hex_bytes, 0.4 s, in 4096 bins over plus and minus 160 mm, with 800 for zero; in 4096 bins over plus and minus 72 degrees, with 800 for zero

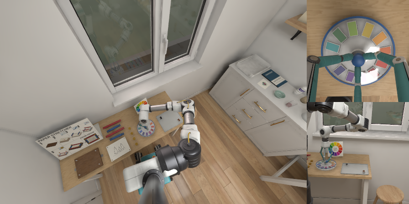R -81 1193 336, 0 100 0, 100 0 -4, 23, tips 0 -17 198, 16 9 199, -16 9 198. Base. Camera 1996, 0 89 46, 100 0 0

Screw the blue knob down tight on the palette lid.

8027FC803807802D71F3C800800800800800800800800800800800800
